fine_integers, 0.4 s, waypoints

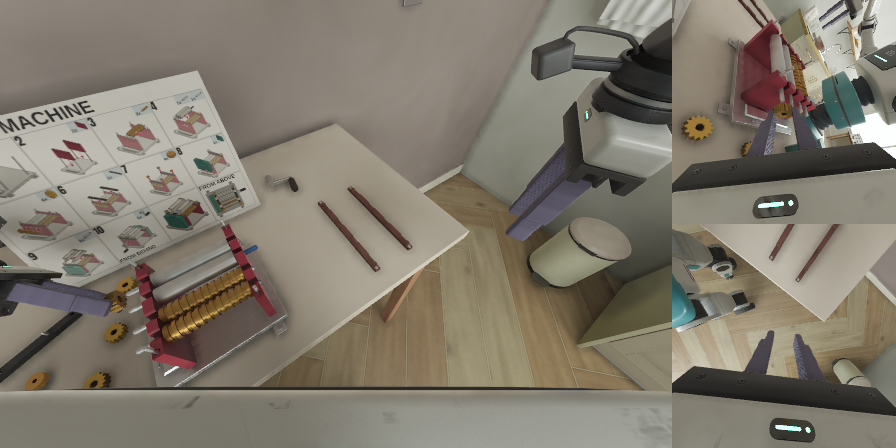R 360 -270 218, 0 -1 -100, 88 -48 0, 37. L 275 378 93, -12 -93 -35, -41 -28 87, 29. Base. Head 0 53. Camera 144 0 493, 60 0 -80, 0 -100 0
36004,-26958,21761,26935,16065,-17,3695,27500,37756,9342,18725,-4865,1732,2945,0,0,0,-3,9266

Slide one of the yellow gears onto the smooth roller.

35997,-26960,21738,26936,16065,-20,3695,28010,37179,9473,18738,-4867,1750,0,-9,0,1,-19,9260
